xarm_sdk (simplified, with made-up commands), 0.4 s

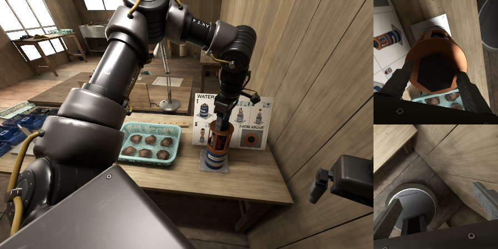R 369 -125 359, 19 -23 -95, 6 -97 25, 110. L 534 216 273, 0 0 -100, -100 -6 0, 68. Head 40 41. Camera 115 55 631, 58 49 -65, 64 -76 0
right.set_servo_cartesian([369.4, -125.2, 358.7, 165.5, -9.9, 6.3])
right.set_gripper_position(850)
left.set_servo_cartesian([533.5, 216.4, 272.7, 180.0, 0.0, -86.3])
left.set_gripper_position(524)
head.move(40.1, 40.8)

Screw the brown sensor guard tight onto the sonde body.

right.set_servo_cartesian([369.3, -125.1, 358.7, 165.5, -10.0, 6.3])
left.set_servo_cartesian([525.0, 216.8, 318.0, 180.0, 0.0, -86.3])
